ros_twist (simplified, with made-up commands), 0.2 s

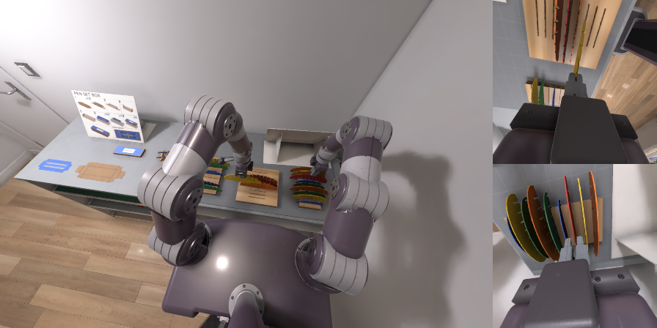R 501 -282 114, -1 0 -100, 100 0 -1, 10. L 396 84 170, 0 1 -100, -100 0 0, 1. Base. Camera 13 9 873, 54 8 -84, 15 -99 0

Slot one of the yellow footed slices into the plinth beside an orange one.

right_twist: {linear: {x: 0.000, y: -0.002, z: -0.001}, angular: {x: 0.00, y: 0.00, z: 0.00}}
right_gripper: {position: 0.010}
left_twist: {linear: {x: -0.023, y: -0.212, z: -0.078}, angular: {x: 0.00, y: 0.03, z: -0.04}}
left_gripper: {position: 0.000}
cmd_vel: {linear: {x: 0.000, y: 0.000}, angular: {z: 0.00}}
